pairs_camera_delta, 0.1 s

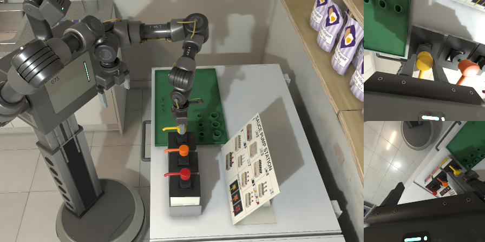R -241 -97 1295, 0 67 74, 58 -60 55, 110. L -1 29 1567, 1 68 73, 6 73 -68, 40. Base. Camera 1434, 0 -67 -74

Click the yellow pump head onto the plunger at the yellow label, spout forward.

R: position x=+4 y=+1 z=+0 rotation rx=+0.0 ry=-0.1 rz=+0.1 | L: position x=+1 y=+8 z=+12 rotation rx=+0.3 ry=-0.4 rz=+0.3 grip=-10 | base forward=+0 left=+0 turn_left=+0.0
